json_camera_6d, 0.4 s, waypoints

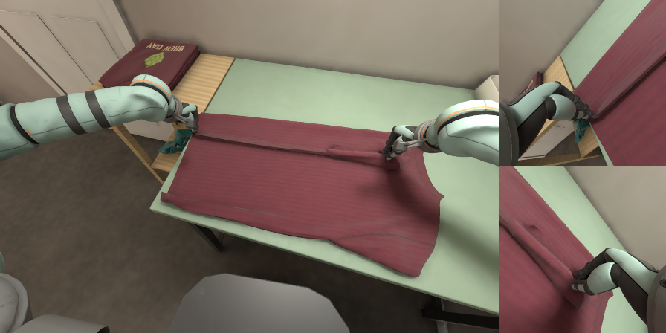R 360 -33 520, 2 60 80, 17 -79 59, 0, tips 13 30 105, 18 42 105, 4 40 105. L -167 -112 602, 2 57 82, -22 80 -55, 0, tips 9 -41 104, 18 -38 104, 3 -43 107. Base. Camera 478, -3 -53 -85
{"right": {"position": [0.360, -0.033, 0.520], "rotation": [-0.986, -0.123, 0.115, 0.167, -0.793, 0.585], "gripper": 0.000, "thumb": [0.013, 0.030, 0.105], "index": [0.018, 0.042, 0.105], "middle": [0.004, 0.040, 0.105]}, "left": {"position": [-0.167, -0.112, 0.602], "rotation": [0.975, 0.172, -0.142, -0.222, 0.804, -0.552], "gripper": 0.000, "thumb": [0.009, -0.041, 0.104], "index": [0.018, -0.038, 0.104], "middle": [0.003, -0.043, 0.107]}, "base": [0.000, 0.000, 0.000]}

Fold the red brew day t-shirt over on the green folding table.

{"right": {"position": [0.360, -0.033, 0.520], "rotation": [-0.986, -0.123, 0.116, 0.167, -0.793, 0.585], "gripper": 0.000, "thumb": [0.017, 0.065, 0.087], "index": [0.015, 0.019, 0.093], "middle": [0.004, 0.030, 0.099]}, "left": {"position": [-0.167, -0.112, 0.603], "rotation": [0.975, 0.170, -0.141, -0.220, 0.804, -0.553], "gripper": 0.000, "thumb": [0.017, -0.072, 0.086], "index": [0.014, -0.019, 0.093], "middle": [0.004, -0.029, 0.099]}, "base": [0.000, 0.000, 0.000]}
